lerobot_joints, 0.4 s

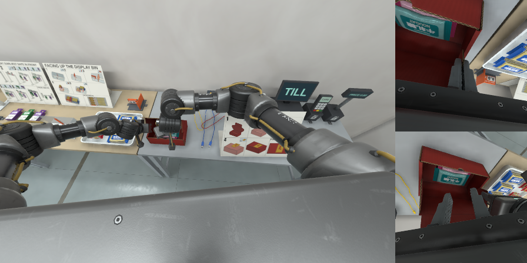R joints 70 -7 -90 89 -75 -42 153, 478 123 217, 37 26 -89, -42 90 9, 35. L joints 63 44 -98 101 -31 -45 117, 571 251 138, 57 -9 -82, 12 99 -3, 2. Torso joints 937. Base. Camera 118 -6 797, 52 -5 -86, -9 -100 0
{"right_j1.pos": 70.2, "right_j2.pos": -6.7, "right_j3.pos": -90.0, "right_j4.pos": 88.6, "right_j5.pos": -74.8, "right_j6.pos": -42.0, "right_j7.pos": 152.6, "right_grip.pos": 32, "left_j1.pos": 62.6, "left_j2.pos": 43.8, "left_j3.pos": -97.7, "left_j4.pos": 101.4, "left_j5.pos": -31.4, "left_j6.pos": -44.9, "left_j7.pos": 116.9, "left_grip.pos": 2, "t1.pos": 936.9, "forward.pos": 0.0, "left.pos": 0.0, "turn_left.pos": 0.0}

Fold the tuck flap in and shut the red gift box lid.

{"right_j1.pos": 79.6, "right_j2.pos": -8.5, "right_j3.pos": -95.5, "right_j4.pos": 97.4, "right_j5.pos": -74.5, "right_j6.pos": -48.7, "right_j7.pos": 130.2, "right_grip.pos": 32, "left_j1.pos": 62.6, "left_j2.pos": 43.8, "left_j3.pos": -97.7, "left_j4.pos": 101.5, "left_j5.pos": -31.2, "left_j6.pos": -45.0, "left_j7.pos": 116.8, "left_grip.pos": 0, "t1.pos": 936.1, "forward.pos": -0.2, "left.pos": 0.0, "turn_left.pos": 0.0}
